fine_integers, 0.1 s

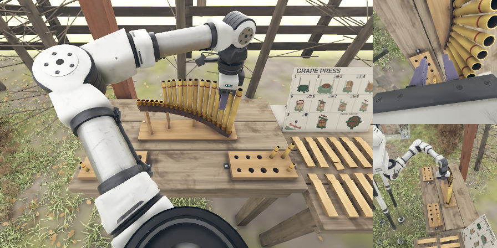R 682 -120 246, 1 0 -100, 99 -12 1, 32. Base. Head 0 49. Camera 248 0 630, 66 0 -75, 0 -100 0
68232,-12043,24636,23497,20747,76,3241,0,0,0,-24,8511

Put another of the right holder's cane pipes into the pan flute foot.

66825,-15139,23436,24118,20019,72,3241,-1,3,0,-32,8511
